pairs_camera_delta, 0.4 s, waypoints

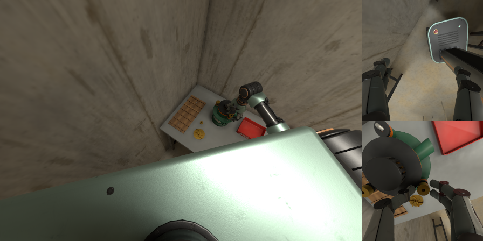R 316 -34 763, 0 44 90, 54 76 -37, 29, tips 0 -24 146, 12 22 147, -12 22 147. L -272 450 686, 0 44 90, 100 4 -2, 126, tips 0 75 146, 12 -74 147, -12 -74 147. Base. Camera 867, 0 -44 -90

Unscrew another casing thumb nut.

R: position x=-1 y=+0 z=+0 rotation rx=+0.0 ry=+0.2 rz=-0.2 grip=-4 thumb thumb_x=+0 thumb_y=+3 thumb_z=+0 index index_x=+0 index_y=-4 index_z=+0 middle middle_x=+0 middle_y=-3 middle_z=+0 | L: position x=+0 y=+0 z=+0 thumb thumb_x=+0 thumb_y=+0 thumb_z=+0 index index_x=+0 index_y=+0 index_z=+0 middle middle_x=+0 middle_y=+0 middle_z=+0 | base forward=+0 left=+0 turn_left=+0.0
